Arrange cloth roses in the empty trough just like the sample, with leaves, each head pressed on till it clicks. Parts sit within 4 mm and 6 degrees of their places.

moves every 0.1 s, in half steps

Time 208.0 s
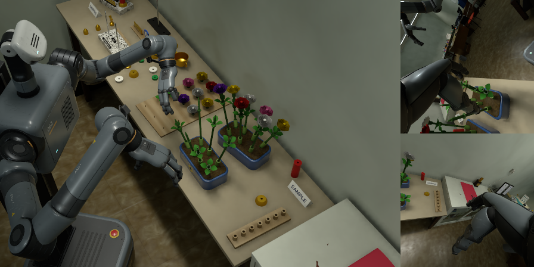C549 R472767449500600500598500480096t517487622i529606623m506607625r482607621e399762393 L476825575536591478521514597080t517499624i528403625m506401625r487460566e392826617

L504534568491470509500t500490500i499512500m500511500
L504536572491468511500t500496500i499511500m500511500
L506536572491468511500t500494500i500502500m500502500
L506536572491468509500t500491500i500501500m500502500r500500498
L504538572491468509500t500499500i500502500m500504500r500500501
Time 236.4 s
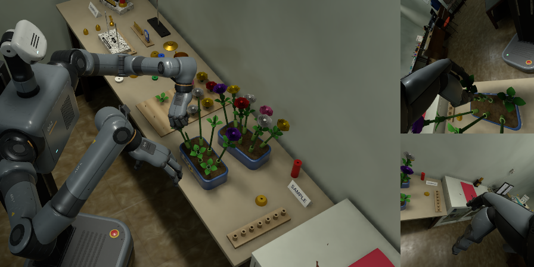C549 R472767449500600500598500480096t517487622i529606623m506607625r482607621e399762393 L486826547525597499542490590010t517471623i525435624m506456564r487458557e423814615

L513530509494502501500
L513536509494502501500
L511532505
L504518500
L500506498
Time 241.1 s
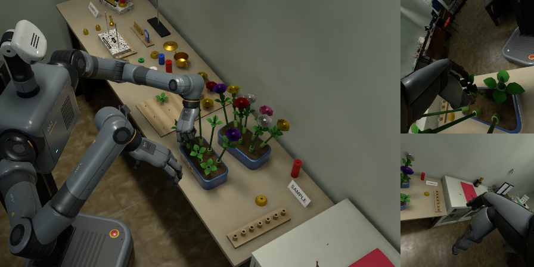C549 R472767449500600500598500480096t517487622i529606623m506607625r482607621e399762393 L492848548526597495543493590021t516479623i526427624m506457566r487459559e419819613

Li500495500m500500506r500501505
Li500498500m500500505r500500504
hold
hold
Lr500500501
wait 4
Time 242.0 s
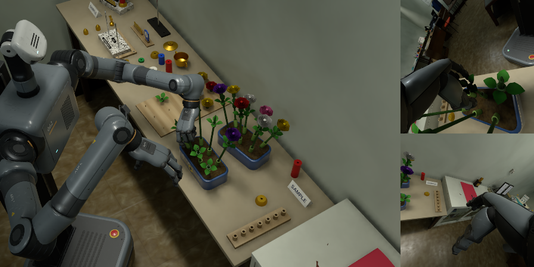C549 R472767449500600500598500480096t517487622i529606623m506607625r482607621e399762393 L492848548526597495543493590033t516487624i527420625m506456574r487460567e419819613

L498488500
L492470501
L488458501
L488454499
L488452499
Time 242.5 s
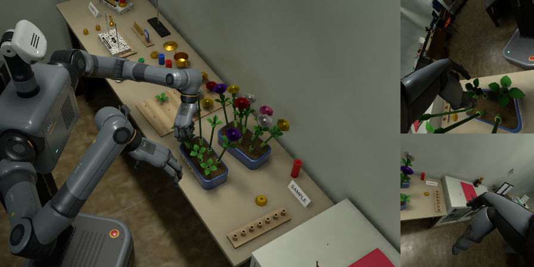C549 R472767449500600500598500480096t517487622i529606623m506607625r482607621e399762393 L490840548526597495543493590033t516487624i527420625m506456574r487460567e420818615

L488450501
L490458503500498502500
L493470507498494502500
L496478521498486500500e487502506
L498480538498476500500
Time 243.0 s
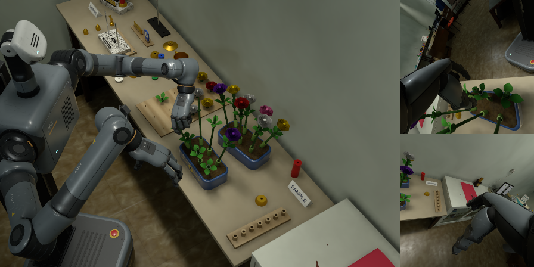C549 R472767449500600500598500480096t517487622i529606623m506607625r482607621e399762393 L488830550525597496538494592033t516487624i527420625m506456574r487460567e419816616

L497482549496468502500
L498482555496464502500
L498484555496464500500
L498486557496464500500
L498486557496462502500
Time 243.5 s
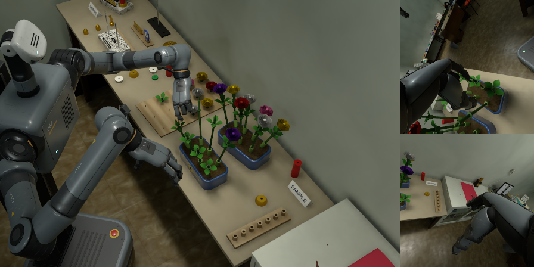C549 R472767449500600500598500480096t517487622i529606623m506607625r482607621e399762393 L488825565525597500507498600033t516487624i527420625m506456574r487460567e409817622

L498488557496462502500
L498490557496464500500
L498492557496464500500
L496494557496462502500
L496498557496462502500
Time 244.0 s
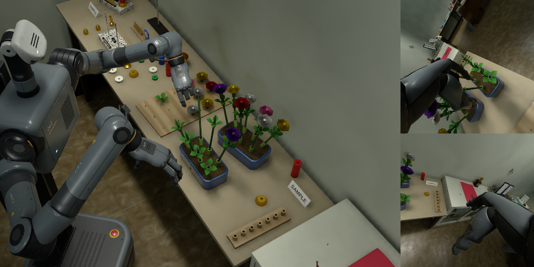C549 R472767449500600500598500480096t517487622i529606623m506607625r482607621e399762393 L487823581522597504472502596033t516487624i527420625m506456574r487460567e398818624

L496500557496464500500
L494504557496464500500
L494506557496464502500
L494508557496464502500e469514491
L492510557496462502500
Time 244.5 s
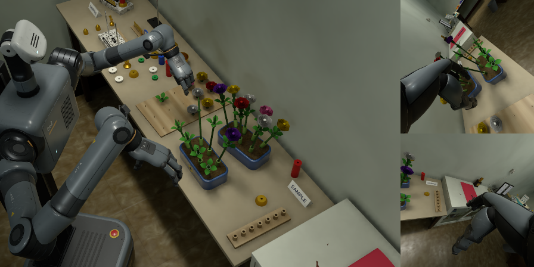C549 R472767449500600500598500480096t517487622i529606623m506607625r482607621e399762393 L486824596519598507441506580033t516487624i527420625m506456574r487460567e388821623

L492514557496462502500
L490516555498464500500
L490518553498464500500
L488518554496462502500
L488520552496462502500
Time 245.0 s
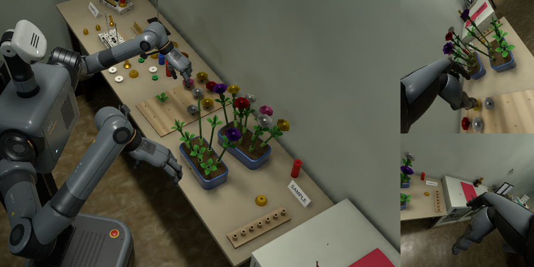C549 R472767449500600500598500480096t517487622i529606623m506607625r482607621e399762393 L483828612514599508416507554033t516487624i527420625m506456574r487460567e379824620

L486522552496464500500
L484524550496464500500
L481526548496462502500
L479526547496462502500
L477528547496464502500
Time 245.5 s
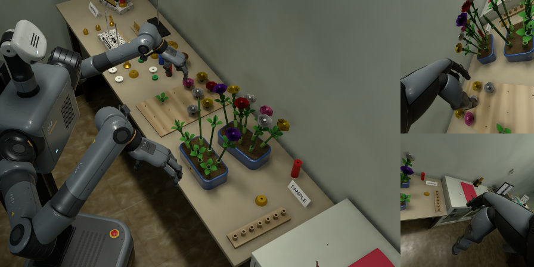C549 R472767449500600500598500480096t517487622i529606623m506607625r482607621e399762393 L479835625510599508403508522033t516487624i527420625m506456574r487460567e372827615

L475528543496464502500
L470530540498464502500
L468530536498464500500
L465532532496462500500
L463536528496462502500
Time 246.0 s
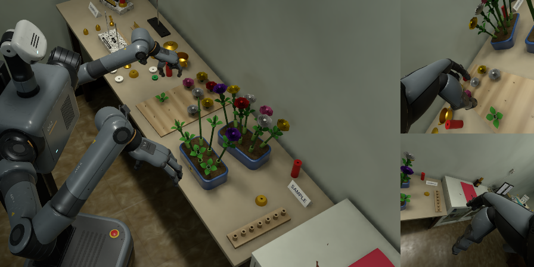C549 R472767449500600500598500480096t517487622i529606623m506607625r482607621e399762393 L471843636506600506401507487033t516487624i527420625m506456574r487460567e365830608

L464540522496464502500
L466542518496464502500
L470546516496464502500
L473550511496462502500
L479554506496462502500e502524447
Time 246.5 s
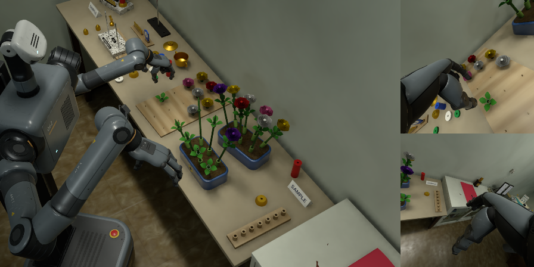C549 R472767449500600500598500480096t517487622i529606623m506607625r482607621e399762393 L462855641502600503411503454033t516487624i527420625m506456574r487460567e360835597

L484556504498464502500e505520453
L490554503498466502500e497508476
L492550503496468502500e493500495
L496544502498476500500e491494507
L498538502500488500500e491494507
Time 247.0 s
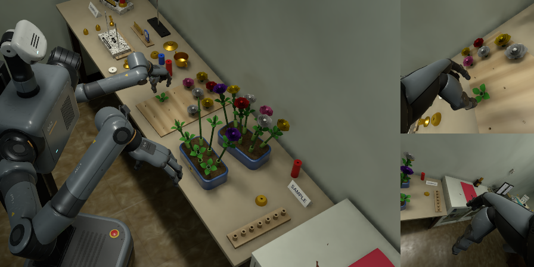C549 R472767449500600500598500480096t517487622i529606623m506607625r482607621e399762393 L459869642500600500429500430033t516487624i527420625m506456574r487460567e359837591

L498526500500496500500e496498502
Le498500500
L500502500
L500500500500500500500
hold
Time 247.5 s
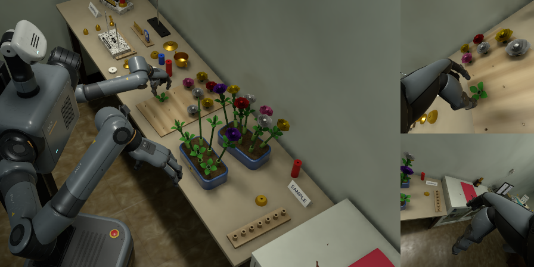C549 R472767449500600500598500480096t517487622i529606623m506607625r482607621e399762393 L459873642500600500431500428033t516487624i527420625m506456574r487460567e359837592

L500508498
L504522496
L504534496
L502540496e498498498
L500538498e491492513
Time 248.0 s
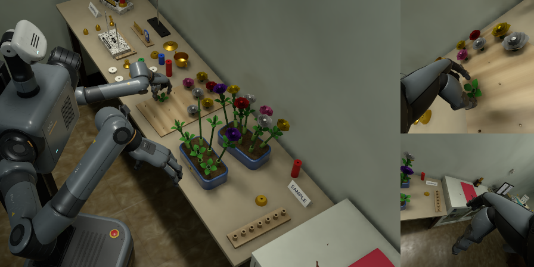C549 R472767449500600500598500480096t517487622i529606623m506607625r482607621e399762393 L460880641500600500430500428033t516487624i527420625m506456574r487460567e359837590

L498534502e492490515
L498526500e497496506
L500512500
hold
hold
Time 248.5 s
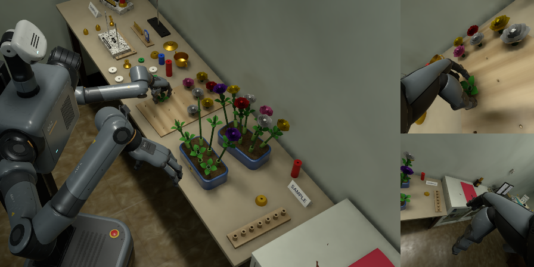C549 R472767449500600500598500480096t517487622i529606623m506607625r482607621e399762393 L460885641500600500430500428033t516487624i527420625m506456574r487460567e358836592

hold
Lt501495500i500505500
hold
Li499505500
Lt500496500i500505500
Lt500496500i500505500
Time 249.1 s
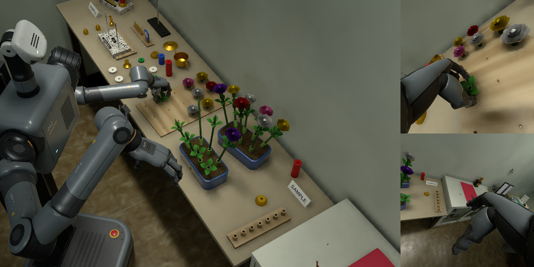C549 R472767449500600500598500480096t517487622i529606623m506607625r482607621e399762393 L460885641500600500430500428025t517482624i526426625m506456574r487460567e357836592

Lt500496500i500505500
Lt500495500i500505500
Lt500495500i500505500
Lt500495500i500505500
Lt500495500i500505500
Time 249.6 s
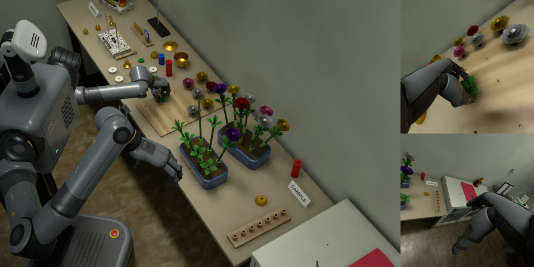C549 R472767449500600500598500480096t517487622i529606623m506607625r482607621e399762393 L460885641500600500430500428015t517476624i525433625m506456574r487460567e357836592

Lt500498499i500502499
Lt500495498i499506498m500500499r500500499
Lt501491498i499509497m500500497r500500497
Lt501490498i499509498
Lm500500497r500500497
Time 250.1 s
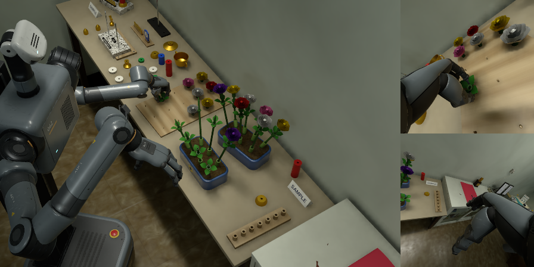C549 R472767449500600500598500480096t517487622i529606623m506607625r482607621e399762393 L460885641500600500430500428011t517473623i525436624m506456572r487460564e357836592

Lt501491498i499509498m500500497r500500497
Lm500500497r500500497
Lt502491498m500500497r500500497
hold
L500492500i499510497m500500497r500499497
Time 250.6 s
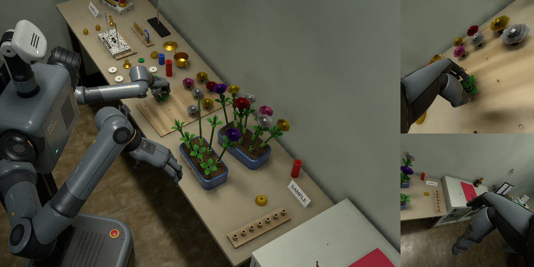C549 R472767449500600500598500480096t517487622i529606623m506607625r482607621e399762393 L460885641500600500430500428010t516473623i525436625m506456568r487460560e357836592

L500476500
L502464500500506498500
L502458498498516498500m500499498r500499498
L505452493498526496500
L511442491500532496500
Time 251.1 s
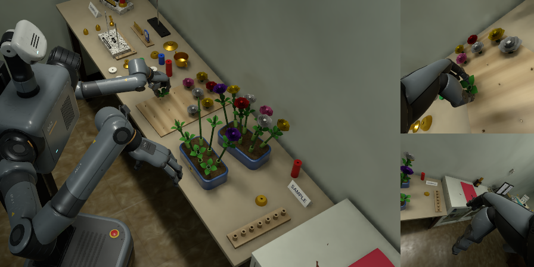C549 R472767449500600500598500480096t517487622i529606623m506607625r482607621e399762393 L460877641501600499425500434010t516473623i525437624m506455565r487458557e355833597

L515438488497536494500
L516438484497536494500
L518440482497536494500
L520442480497536494500
L520444478497536494500
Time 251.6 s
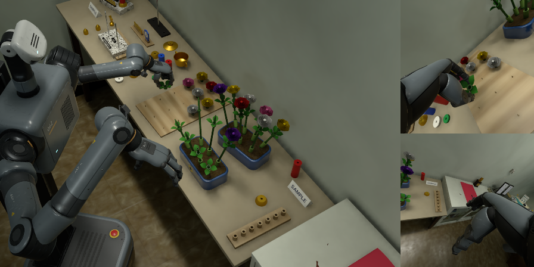C549 R472767449500600500598500480096t517487622i529606623m506607625r482607621e399762393 L465859636506600497406505465010t516473623i525437624m506455564r487458556e352825608

L522444477497536494500
L523444475497534494500
L523444473497534494500
L523446471497536494500
L525448469497536494500
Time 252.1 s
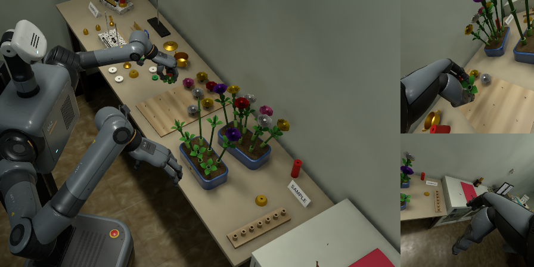C549 R472767449500600500598500480096t517487622i529606623m506607625r482607621e399762393 L470845629509599493401509494010t517473623i525437624m506455564r487458556e356818618

L527450469498536496500
L526452467498536496500
L526454463497536494500
L526456461497534494500
L526458461497534494500
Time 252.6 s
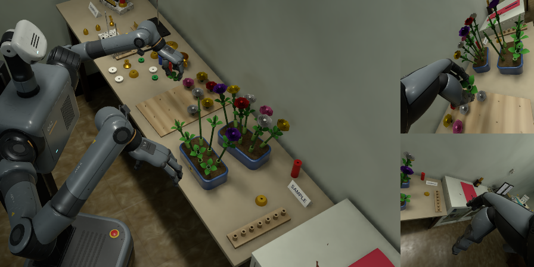C549 R472767449500600500598500480096t517487622i529606623m506607625r482607621e399762393 L477832620511599488405514528010t517473623i525437624m506455564r487458556e365813626

L528458461497536494500
L528458459497536494500
L529460454497536494500
L529462454497536494500
L529464454499534494500
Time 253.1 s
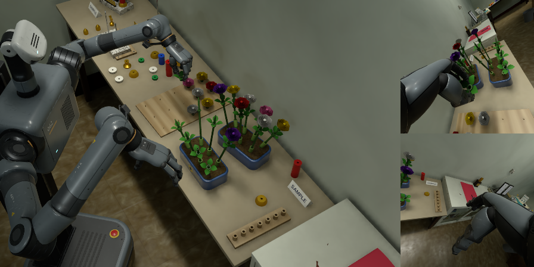C549 R472767449500600500598500480096t517487622i529606623m506607625r482607621e399762393 L485820606511598482422519560010t517473623i525437624m506455564r487458556e380810631

L529466452499534494500
L529468452497536494500
L529470452497536494500
L531470452497536494500
L533470452497534494500
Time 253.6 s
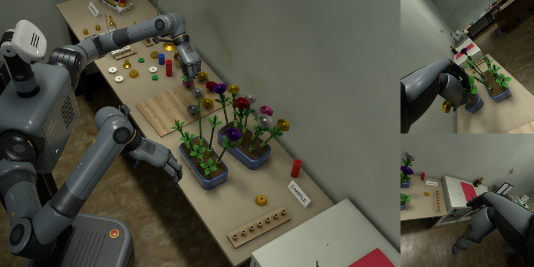C549 R472767449500600500598500480096t517487622i529606623m506607625r482607621e399762393 L493811593509597478448524582010t517473623i525437624m506455564r487458556e397805632

L533472450498534496500
L531478452498534496500
L530482458497530494500
L522492467498522496500e543486489
L514506480500512498500
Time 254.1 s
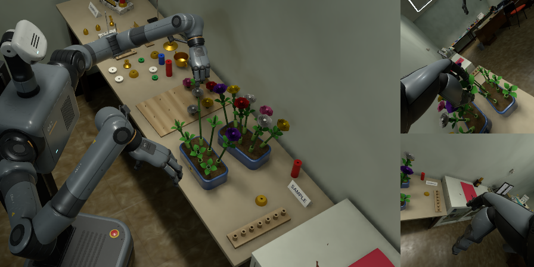C549 R473767449500600500598500480096t517487622i529606623m506607625r482607621e399762393 L501806581506596474474526593010t517473623i525437624m506455564r487458556e414800629

L505512491
L500508496
hold
hold
hold
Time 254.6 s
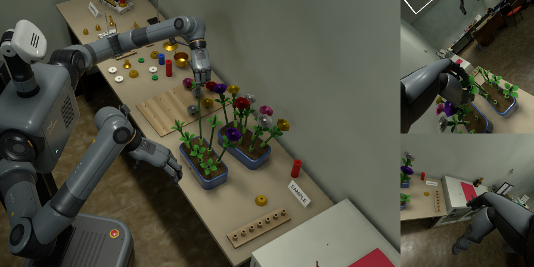C549 R472767449500600500598500480096t517487622i529606623m506607625r482607621e399762393 L501808580506596474476526593010t517473623i525437624m506455564r487458556e415801629

L502518498500500498500
L501534494
L501538492498500498500
L501532494
L500520496
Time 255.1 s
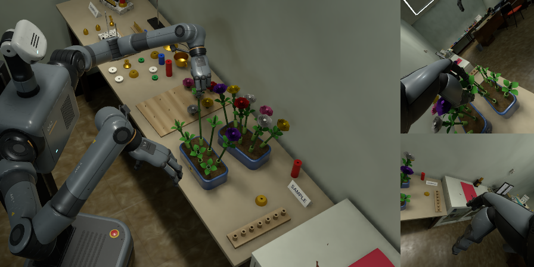C549 R472767449500600500598500480096t517487622i529606623m506607625r482607621e399762393 L502816578507596473476528593010t517473623i525437624m506455564r487458556e413804628

hold
hold
L500500500
L500504498
L502508498
L502510498
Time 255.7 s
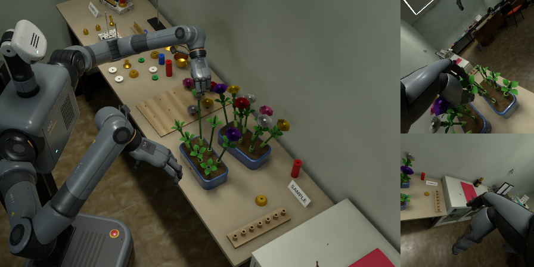C549 R472767449500600500598500480096t517487622i529606623m506607625r482607621e399762393 L502817578507596473476528593010t517473623i525437624m506455564r487458556e413805628

L500510496502498500500
L500510496
L500510498
L500510498
L500510496
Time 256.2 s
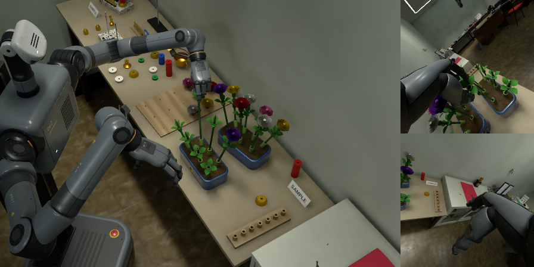C549 R472767449500600500598500480096t517487622i529606623m506607625r482607621e399762393 L502820577508596474475527593010t517473623i525437624m506455564r487458556e412806627

L502510496
L502510496
L502510496
L500510496
L500510498
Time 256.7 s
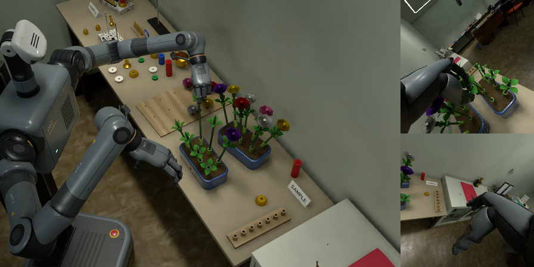C549 R472767449500600500598500480096t517487622i529606623m506607625r482607621e399762393 L502823576508596474475527593010t517473623i525437624m506455564r487458556e412807627

L500510498
L500510498
L500510498
L500510496
L500510496
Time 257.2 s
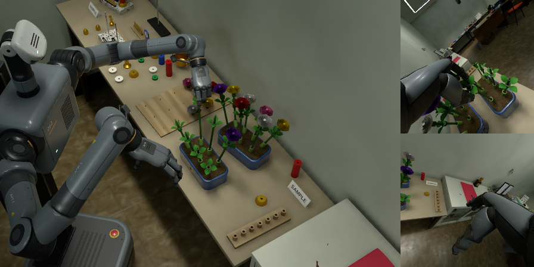C549 R472767449500600500598500480096t517487622i529606623m506607625r482607621e399762393 L502825575508596474475527593010t517473623i525437624m506455564r487458556e412808626

L502510498
L502510498
L502510496
L500510496
L500510498
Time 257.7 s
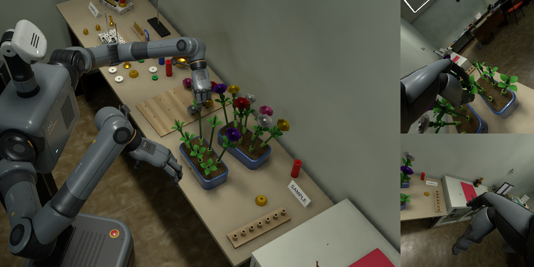C549 R472767449500600500598500480096t517487622i529606623m506607625r482607621e399762393 L503828575508596474475527593010t517473623i525437624m506455564r487458556e412809626

L500508498
L500506498
L500506500
L500504500
hold
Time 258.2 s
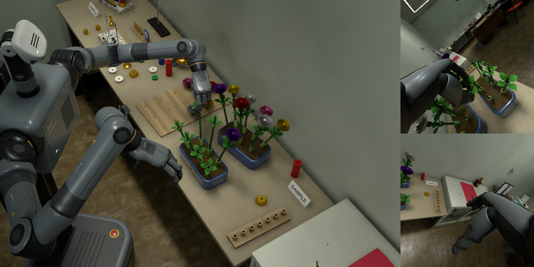C549 R472767449500600500598500480096t517487622i529606623m506607625r482607621e399762393 L503830574508596474475527593010t517473623i525437624m506455564r487458556e411810625

hold
Lt502493499i499508498m500500499r500499500
Lt501498500i500503500m500500499
Lt500501500i500499500m500500501r500501500
Lt500501500i500499500m500500501r500501500
Lt500501500i500498500
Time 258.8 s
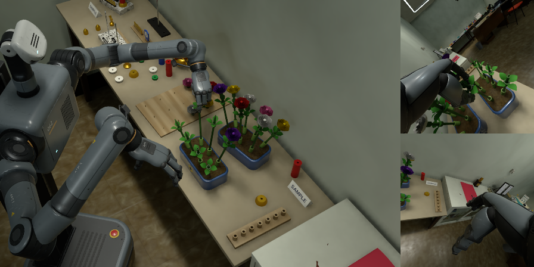C549 R472767449500600500598500480096t517487622i529606623m506607625r482607621e399762393 L503830574508596474475527593014t517475623i525435625m506455564r487458556e411810625

Lt500502500i500498500
Lt500506500i501493500m500500501r500500502
Lt500510500i501489500m500501505r500501505
Lt500507500i501491500m500501507r500500506
Li500496500m500501507r500501506
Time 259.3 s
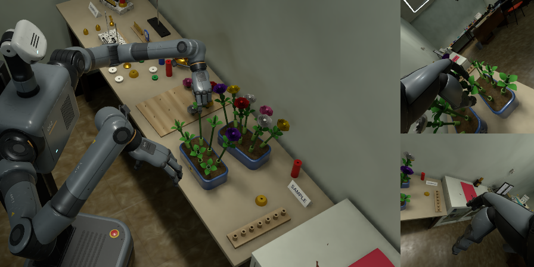C549 R472767449500600500598500480096t517487622i529606623m506607625r482607621e399762393 L503830574508596474475527593027t517483623i526424625m506456570r487459562e411810625

Li500499500m500500505r500501505
Lm500500503r500501504
Lm500500502
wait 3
L500496500
L498482504
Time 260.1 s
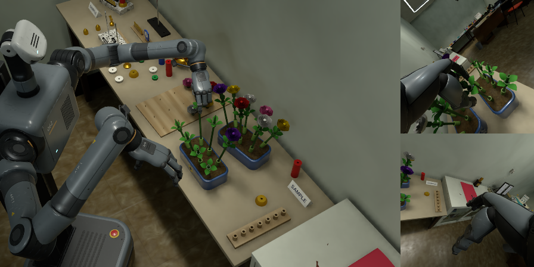C549 R472767449500600500598500480096t517487622i529606623m506607625r482607621e399762393 L503830574508596474475527593027t516484623i526424625m506456574r487460566e411810625

L497466508
L497458510
L497454512
L497452512
L497448512
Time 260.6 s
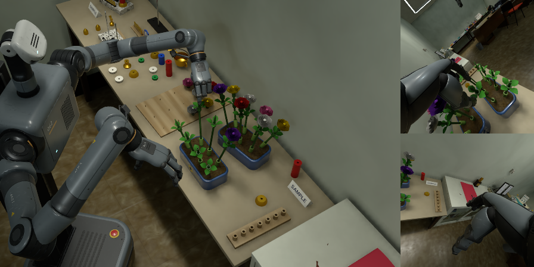C549 R472767449500600500598500480096t517487622i529606623m506607625r482607621e399762393 L502819577508596474475527593027t516484623i526424625m506456574r487460566e413806627

L497438510
L497428508
L499436506e513472509
L500452504e511476507
L500476502
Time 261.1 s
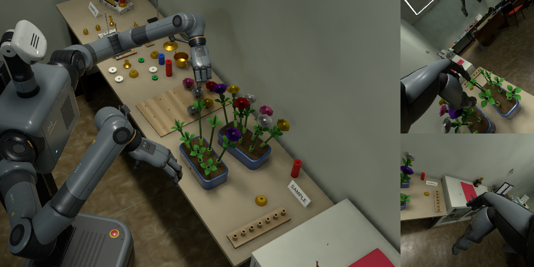C549 R472767449500600500598500480096t517487622i529606623m506607625r482607621e399762393 L502803579508596474475527593027t516484623i526424625m506456574r487460566e416799629

hold
L500500500
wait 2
Lt500503501i500495501m500500505
Lt500512502i501486502m500497521
Lt500521500i502480500m500476541
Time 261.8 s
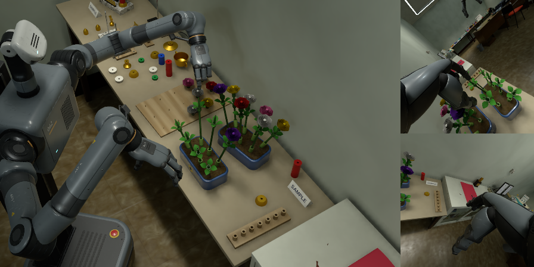C549 R472767449500600500598500480096t517487622i529606623m506607625r482607621e399762393 L502802579508596474475527593034t516488624i527418626m506457582r487460566e416799629

Lt501524498i502476497m500445543
Lt501518497m500446528
hold
Lm500482500
Li500499500
